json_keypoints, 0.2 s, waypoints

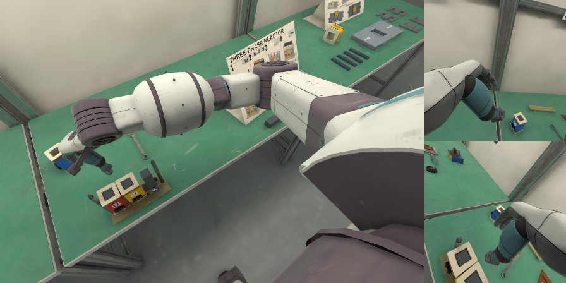R 567 86 941, -2 3 -100, 83 56 0, 80, tips 21 8 153, 30 108 154, 6 109 154. L 682 402 1101, 31 -64 -71, -95 -20 -23, 71, tips 22 -12 153, 30 -103 155, 6 -104 155. Base. Camera 127 -41 1501, 45 -32 -83, -58 -82 0
{"right": {"points": [569.5, 82.3, 1060.5, 526.2, 57.9, 940.5, 608.6, 114.0, 940.7], "thumb": [21.4, 8.1, 153.1], "index": [29.8, 107.8, 154.5], "middle": [6.1, 108.5, 154.4]}, "left": {"points": [645.0, 478.3, 1185.7, 639.1, 392.6, 1090.3, 725.6, 411.3, 1111.6], "thumb": [21.6, -12.2, 153.2], "index": [30.0, -103.5, 154.8], "middle": [5.9, -103.7, 154.7]}, "base": [0.0, 0.0, 0.000]}

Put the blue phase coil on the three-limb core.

{"right": {"points": [585.2, 113.3, 1062.9, 562.7, 67.5, 943.4, 629.4, 141.8, 944.0], "thumb": [21.6, 7.8, 153.1], "index": [29.7, 107.6, 154.4], "middle": [6.1, 108.7, 154.5]}, "left": {"points": [644.9, 478.2, 1186.1, 639.1, 392.5, 1090.8, 725.5, 411.1, 1112.1], "thumb": [21.8, -12.2, 153.2], "middle": [5.9, -103.6, 154.7]}, "base": [0.0, 0.1, 0.000]}
